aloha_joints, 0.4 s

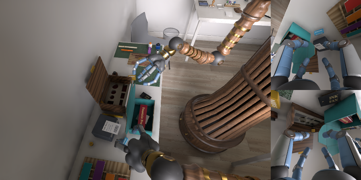R joints -19 7 12 118 15 -67 -59, 762 -77 172, 79 35 -50, 6 78 62, 70, tips 0 -45 179, 45 0 179, 0 45 179, -45 0 179. L joints 51 70 -80 73 93 -67 -90, 861 300 186, 27 -52 -81, 33 84 -43, 77, tips 0 48 179, 49 0 179, 0 -48 178, -48 0 179. Torso joints 377. Base. Camera 858 462 831, -7 -57 -82, -99 15 -2
[0.892, 1.227, -1.395, 1.276, 1.630, -1.177, -1.572, 0.39, 0.000, 0.048, 0.179, 0.049, 0.000, 0.179, 0.000, -0.048, 0.178, -0.048, 0.000, 0.179, -0.334, 0.125, 0.209, 2.054, 0.256, -1.165, -1.035, 0.36, 0.000, -0.045, 0.179, 0.045, 0.000, 0.179, 0.000, 0.045, 0.179, -0.045, 0.000, 0.179, 0.377, 0.000, 0.000, 0.000]

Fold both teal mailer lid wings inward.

[0.840, 1.010, -1.165, 1.005, 1.939, -1.182, -2.139, 0.39, 0.000, 0.048, 0.179, 0.049, 0.000, 0.179, 0.000, -0.048, 0.178, -0.048, 0.000, 0.179, -0.268, 0.104, 0.239, 1.959, 0.593, -1.022, -1.366, 0.35, 0.000, -0.045, 0.179, 0.045, 0.000, 0.179, 0.000, 0.045, 0.179, -0.045, 0.000, 0.179, 0.378, 0.000, 0.000, 0.000]
